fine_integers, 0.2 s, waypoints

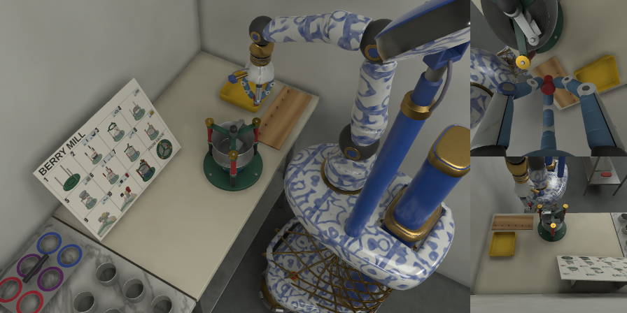R 396 42 233, 0 2 -100, 64 -77 -2, 18, tips 0 -18 146, 15 8 146, -14 8 146. Base. Camera -158 788 1222, 38 -44 -82, -75 -66 1
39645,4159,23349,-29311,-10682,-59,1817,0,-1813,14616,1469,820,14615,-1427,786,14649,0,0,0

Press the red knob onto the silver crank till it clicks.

39627,8388,24926,-28513,-12328,-21,323,0,-283,13864,-444,-231,13468,406,-469,13448,-2,-6,-1
